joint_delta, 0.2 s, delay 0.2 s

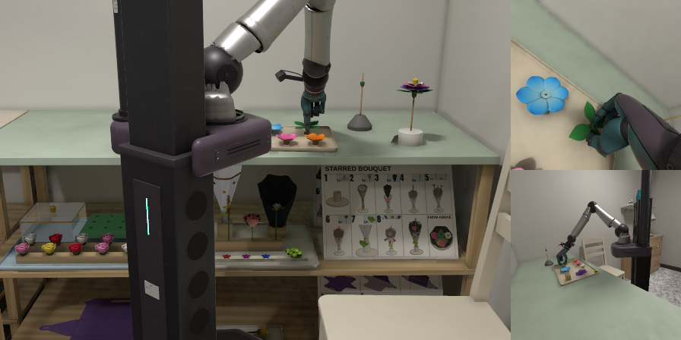R joints 23 49 34 102 -14 5 -28, 584 102 813, 0 0 -100, 81 59 0, 11, tips 15 28 124, 16 64 125, 7 44 69, -10 41 61, -21 40 56. Torso joints 636. Base. Camera -875 -860 1243, 74 59 -31, 63 -78 1

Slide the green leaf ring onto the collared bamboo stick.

R498417500479537572547501t500500499i500502500m499500503r500500502l500500502 B500500500
